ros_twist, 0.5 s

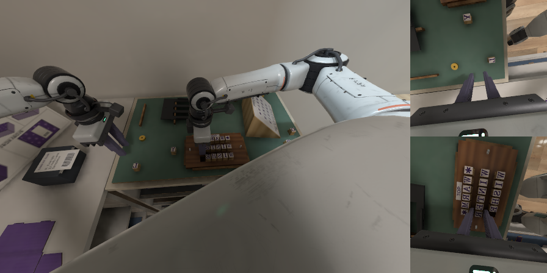R 379 -154 41, 0 0 -100, -91 41 0, 29. L 492 109 84, 0 0 -100, -91 41 0, 29. Base. Head -28 55. Camera 133 -34 513, 50 -27 -82, -48 -88 0

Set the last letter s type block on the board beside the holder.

right_twist: {linear: {x: -0.021, y: -0.045, z: 0.080}, angular: {x: 0.00, y: 0.00, z: 0.00}}
right_gripper: {position: 0.029}
left_twist: {linear: {x: 0.000, y: 0.000, z: 0.000}, angular: {x: 0.00, y: 0.00, z: 0.00}}
left_gripper: {position: 0.029}
cmd_vel: {linear: {x: 0.000, y: 0.000}, angular: {z: 0.000}}
head: {pan: 0.00, tilt: 0.00}
